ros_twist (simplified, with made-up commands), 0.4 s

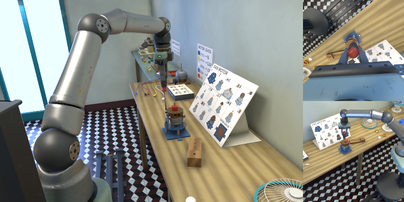R 629 -171 281, 0 0 -100, 100 -7 0, 31. Base. Camera -439 -409 610, 89 25 -38, 25 -97 -7

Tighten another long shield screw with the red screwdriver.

twist: {linear: {x: -0.004, y: 0.000, z: 0.000}, angular: {x: -0.01, y: 0.00, z: 1.91}}
gripper: {position: 0.022}
cmd_vel: {linear: {x: 0.000, y: 0.000}, angular: {z: 0.000}}
